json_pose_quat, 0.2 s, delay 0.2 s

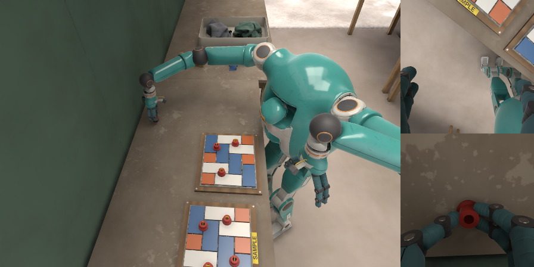R 547 -459 25, 0 0 -100, 54 84 0, 16, tips 0 -17 145, 12 16 146, -12 17 146. L 322 346 284, 0 0 -100, 0 -100 0, 126, tips 0 75 145, 12 -74 147, -12 -74 147. Base. Camera 782 627 995, -29 -63 -72, -89 46 -5
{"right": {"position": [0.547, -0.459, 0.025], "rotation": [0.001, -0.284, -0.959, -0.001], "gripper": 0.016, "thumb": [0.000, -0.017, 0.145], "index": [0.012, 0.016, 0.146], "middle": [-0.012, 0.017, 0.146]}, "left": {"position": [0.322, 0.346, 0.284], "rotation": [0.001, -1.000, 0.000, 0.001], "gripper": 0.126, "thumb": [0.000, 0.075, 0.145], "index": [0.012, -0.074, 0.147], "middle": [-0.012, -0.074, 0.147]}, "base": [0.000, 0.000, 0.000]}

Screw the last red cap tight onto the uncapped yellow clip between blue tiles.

{"right": {"position": [0.542, -0.448, 0.056], "rotation": [-0.003, -0.249, -0.969, 0.000], "gripper": 0.002, "thumb": [0.000, -0.005, 0.141], "index": [0.012, 0.007, 0.143], "middle": [-0.012, 0.008, 0.143]}}
